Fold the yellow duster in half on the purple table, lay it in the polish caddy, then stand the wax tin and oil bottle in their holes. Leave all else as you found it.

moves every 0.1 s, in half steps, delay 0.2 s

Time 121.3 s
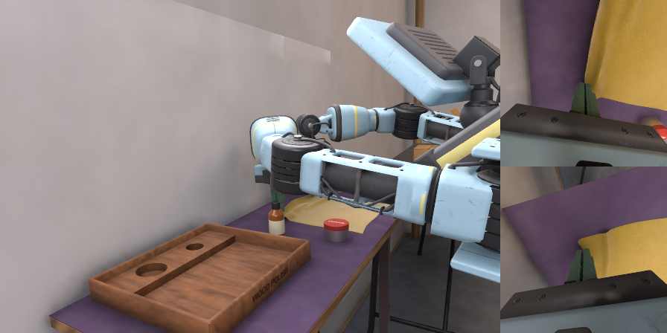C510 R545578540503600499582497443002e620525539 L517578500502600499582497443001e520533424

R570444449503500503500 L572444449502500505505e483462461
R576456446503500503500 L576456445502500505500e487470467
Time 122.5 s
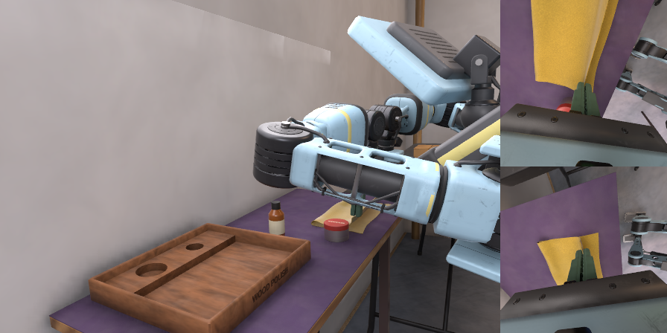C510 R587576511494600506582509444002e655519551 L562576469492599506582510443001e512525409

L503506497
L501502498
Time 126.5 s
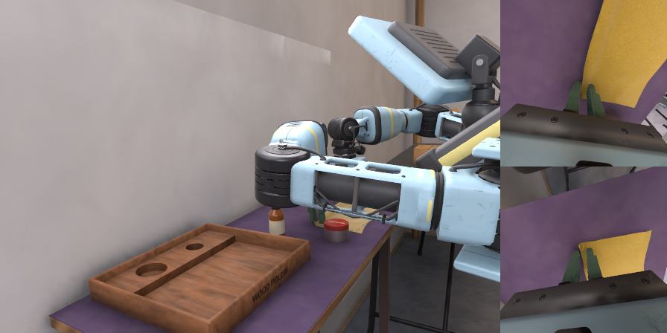C510 R569582526504600498583495444011e641526549 L540583483504600497583495444012e512535412

R500508500
L502508501
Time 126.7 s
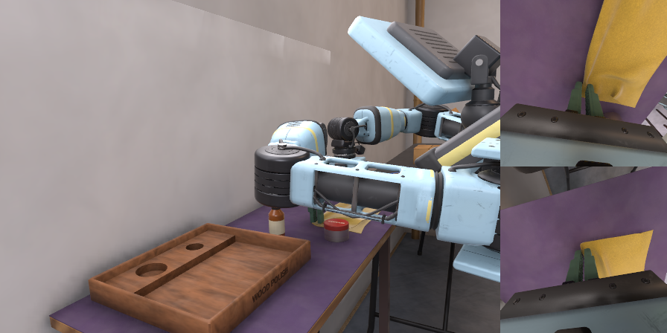C510 R568582526504600498583495444004e641526549 L539582483504600498583496444008e512535411

hold
hold
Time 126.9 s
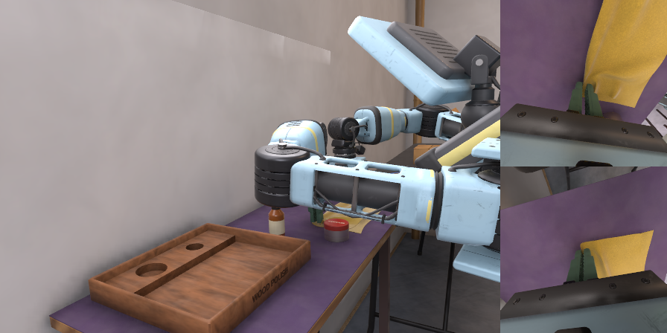C510 R568582526503600498583496444004e641526549 L539582483503600497583496444007e512535412

hold
R502484501499500497497 L502486501
R503458499 L503460499
R503428497499500502500 L506430496500500500497
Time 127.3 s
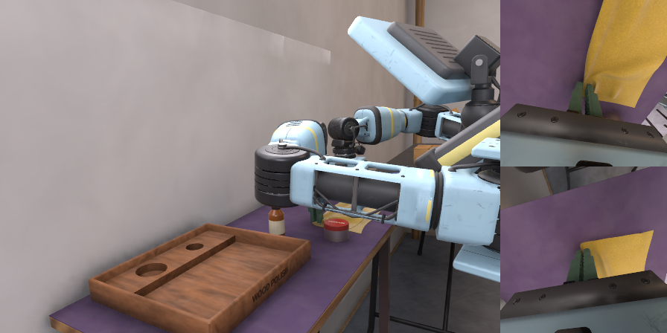C510 R568582526503600498583496444004e641526549 L539582483503600497583496444007e512535412

R509410495501500503500 L509408493
R511400494e506480496 L512400492501500503500e513440499
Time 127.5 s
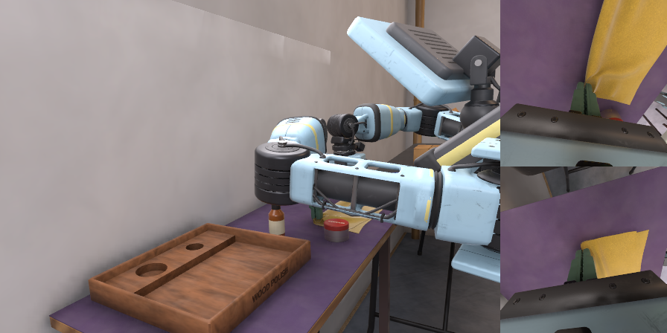C510 R569578526505600497583495444002e641525549 L540578483504600497583495444002e512533412

R512396492502500501505e508450486 L512396492501500503505e521418491
R512394492502500501500e509434478 L512392492501500503500e523420492
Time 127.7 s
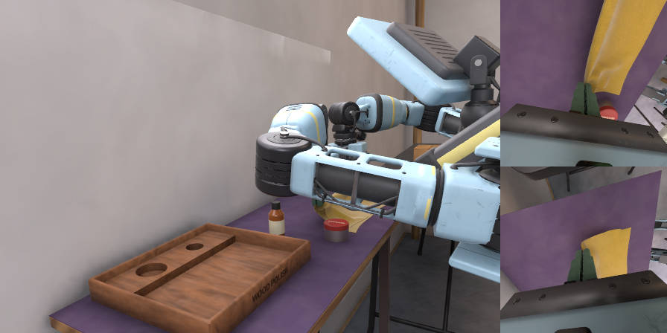C510 R569569526503600498583496444002e642521548 L541569483504600497583496444002e513528412

R512390492e506442479 L513392490e526436495
R512396492501500503500e502454479 L511396489502500501500e524446499
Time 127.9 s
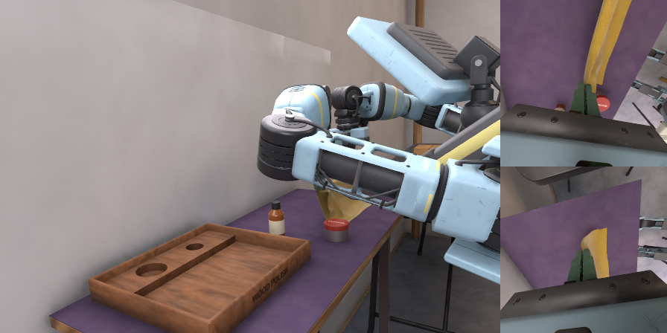C510 R571558525503600498583496444002e643517547 L542557482502600498583497444002e515519411

R509398489e497454475 L507398488502502501500e524448495
R499410465502506501500 L490412470501506503500
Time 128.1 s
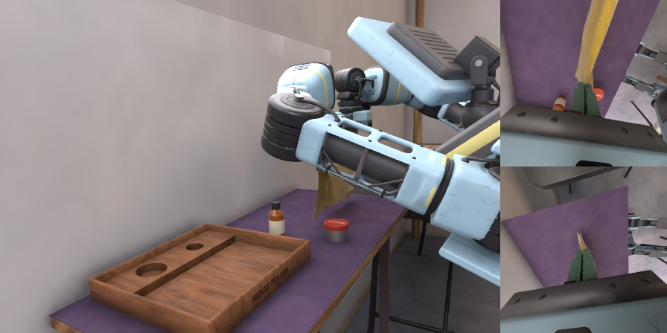C510 R572545524502600499583497444002e643510545 L543545481502600499583498444002e518512411

R488430444502510501500 L475430455501510503500
R481456441502512501500 L467456452500510500500
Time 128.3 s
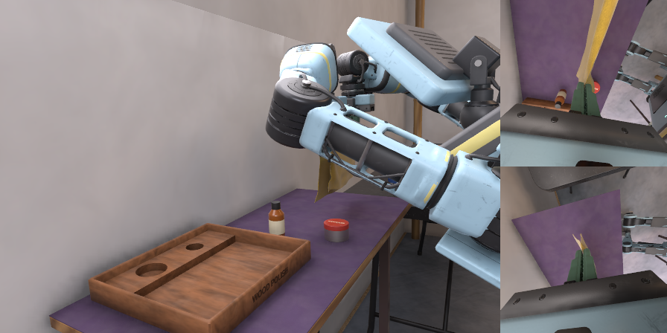C510 R573534523501600499583499444002e643505542 L544534480502600499582498444002e521506411

R481478451500510500500 L469478459500510500500
R489492474 L482494480
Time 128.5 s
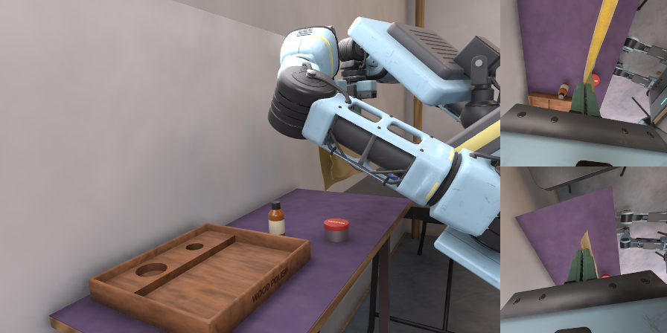C510 R572526517501600500581499441002e640500538 L542526475500600500580500441002e521503407

R497498492 L493500495
hold
